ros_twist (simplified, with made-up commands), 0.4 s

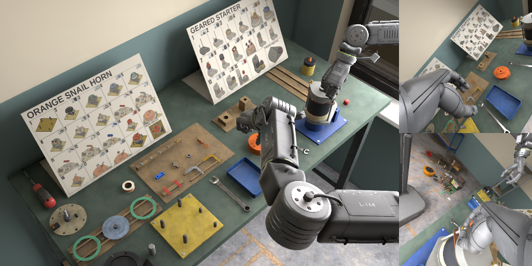R 529 -139 181, 0 -2 -100, -21 98 -2, 1, tips 15 28 91, 15 49 92, 6 37 63, -8 34 55, -18 33 50. L 532 239 272, 0 0 -100, -97 26 0, 37, tips 13 -14 105, 20 -64 105, 6 -64 106, -8 -34 55, -18 -32 50. Base. Camera 23 863 1164, 51 -43 -74, -66 -75 -1

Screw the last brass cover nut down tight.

right_twist: {linear: {x: 0.000, y: -0.004, z: -0.002}, angular: {x: -0.02, y: -0.03, z: -1.35}}
right_gripper: {position: 0.000}
right_thumb: {thumb_x: 0.002, thumb_y: 0.020, thumb_z: -0.008}
right_index: {index_x: 0.005, index_y: -0.022, index_z: -0.012}
right_middle: {middle_x: 0.000, middle_y: 0.000, middle_z: -0.011}
right_ring: {ring_x: 0.000, ring_y: 0.000, ring_z: -0.008}
right_little: {little_x: 0.001, little_y: 0.002, little_z: -0.008}
left_twist: {linear: {x: 0.000, y: 0.000, z: 0.000}, angular: {x: 0.00, y: 0.00, z: 0.00}}
left_gripper: {position: 0.037}
left_thumb: {thumb_x: 0.000, thumb_y: 0.000, thumb_z: 0.000}
left_index: {index_x: 0.000, index_y: 0.000, index_z: 0.000}
left_middle: {middle_x: 0.000, middle_y: 0.000, middle_z: 0.000}
left_ring: {ring_x: 0.000, ring_y: 0.000, ring_z: 0.000}
left_little: {little_x: 0.000, little_y: 0.000, little_z: 0.000}
cmd_vel: {linear: {x: 0.000, y: 0.000}, angular: {z: 0.000}}
